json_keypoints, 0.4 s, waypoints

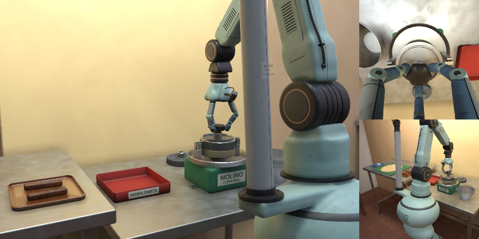R 359 13 997, 0 0 -100, 55 84 0, 41, tips 0 -28 146, 25 14 146, -25 14 146. Base. Camera -623 664 1232, 87 -45 -18, -46 -89 1
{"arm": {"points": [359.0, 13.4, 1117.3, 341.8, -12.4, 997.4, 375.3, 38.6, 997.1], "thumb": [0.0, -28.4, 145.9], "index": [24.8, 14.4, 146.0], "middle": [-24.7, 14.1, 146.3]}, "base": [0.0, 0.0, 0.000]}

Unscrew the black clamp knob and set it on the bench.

{"arm": {"points": [358.1, 13.5, 1119.5, 366.8, -8.7, 999.6, 349.6, 35.0, 999.5], "thumb": [0.0, -2.2, 133.7], "index": [-7.2, -5.6, 126.0], "middle": [9.2, -4.7, 124.5]}, "base": [-0.2, -0.2, 0.000]}
